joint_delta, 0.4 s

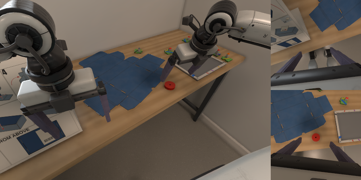R joints 96 74 -89 115 -99 81 -137, 481 -354 97, 34 -1 -94, -3 -100 0, 128. L joints 98 21 -83 109 -80 97 -91, 371 39 117, 0 0 -100, 0 -100 0, 128. Torso joints 252. Base. Camera 145 -30 443, 65 -26 -71, -37 -93 0

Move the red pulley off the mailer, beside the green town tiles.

R456488481484457449511460
